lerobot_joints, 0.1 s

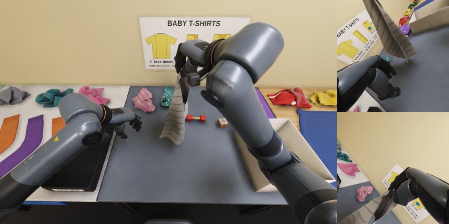R joints 37 25 -25 140 21 -96 34, 506 -42 412, 38 17 -91, 82 38 42, 0, tips 16 44 121, 24 57 124, 6 57 123, -13 53 121. L joints 5 51 -19 142 48 -76 12, 439 145 192, 0 -1 -100, -74 67 0, 36, tips 16 -20 124, 26 -72 125, 6 -73 125, -15 -73 121. Torso joints 687. Base. Head 0 49. Camera 128 0 659, 66 0 -75, 0 -100 0
{"right_j1.pos": 36.8, "right_j2.pos": 25.3, "right_j3.pos": -25.0, "right_j4.pos": 140.1, "right_j5.pos": 20.7, "right_j6.pos": -96.3, "right_j7.pos": 34.0, "right_grip.pos": 0, "right_thumb_x.pos": 16.0, "right_thumb_y.pos": 44.4, "right_thumb_z.pos": 120.9, "right_index_x.pos": 24.4, "right_index_y.pos": 56.5, "right_index_z.pos": 123.8, "right_middle_x.pos": 5.6, "right_middle_y.pos": 57.3, "right_middle_z.pos": 123.1, "right_ring_x.pos": -13.1, "right_ring_y.pos": 53.2, "right_ring_z.pos": 121.0, "left_j1.pos": 4.7, "left_j2.pos": 50.9, "left_j3.pos": -19.2, "left_j4.pos": 142.1, "left_j5.pos": 47.9, "left_j6.pos": -76.1, "left_j7.pos": 12.1, "left_grip.pos": 37, "left_thumb_x.pos": 16.4, "left_thumb_y.pos": -20.4, "left_thumb_z.pos": 123.6, "left_index_x.pos": 25.8, "left_index_y.pos": -72.5, "left_index_z.pos": 125.1, "left_middle_x.pos": 5.6, "left_middle_y.pos": -72.6, "left_middle_z.pos": 124.6, "left_ring_x.pos": -14.9, "left_ring_y.pos": -72.9, "left_ring_z.pos": 120.9, "t1.pos": 686.6, "forward.pos": 0.0, "left.pos": 0.0, "turn_left.pos": 0.0, "pan.pos": 0.1, "tilt.pos": 48.7}

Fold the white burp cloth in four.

{"right_j1.pos": 36.8, "right_j2.pos": 25.2, "right_j3.pos": -25.0, "right_j4.pos": 140.1, "right_j5.pos": 20.7, "right_j6.pos": -96.3, "right_j7.pos": 34.0, "right_grip.pos": 0, "right_thumb_x.pos": 20.4, "right_thumb_y.pos": 67.6, "right_thumb_z.pos": 108.7, "right_index_x.pos": 23.4, "right_index_y.pos": 39.9, "right_index_z.pos": 116.6, "right_middle_x.pos": 5.6, "right_middle_y.pos": 50.7, "right_middle_z.pos": 120.0, "right_ring_x.pos": -13.3, "right_ring_y.pos": 53.8, "right_ring_z.pos": 121.1, "left_j1.pos": 4.7, "left_j2.pos": 50.9, "left_j3.pos": -19.2, "left_j4.pos": 142.1, "left_j5.pos": 47.9, "left_j6.pos": -76.1, "left_j7.pos": 12.1, "left_grip.pos": 37, "left_thumb_x.pos": 16.4, "left_thumb_y.pos": -20.2, "left_thumb_z.pos": 123.7, "left_index_x.pos": 25.7, "left_index_y.pos": -71.9, "left_index_z.pos": 125.0, "left_middle_x.pos": 5.6, "left_middle_y.pos": -72.1, "left_middle_z.pos": 124.6, "left_ring_x.pos": -14.8, "left_ring_y.pos": -73.0, "left_ring_z.pos": 120.9, "t1.pos": 686.6, "forward.pos": -0.1, "left.pos": 0.0, "turn_left.pos": 0.0, "pan.pos": 0.0, "tilt.pos": 48.7}
